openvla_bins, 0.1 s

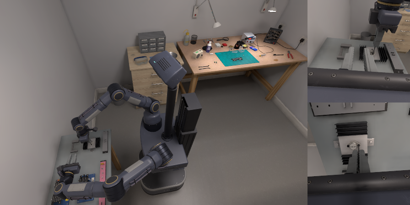R -475 280 1169, 1 65 76, 20 74 -64, 2. L -522 349 1033, -17 -55 81, 98 -14 12, 20. Base. Camera 1150, 0 -66 -75

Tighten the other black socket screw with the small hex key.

128 128 128 129 158 162 0 128 128 128 128 128 128 47 128 128 128
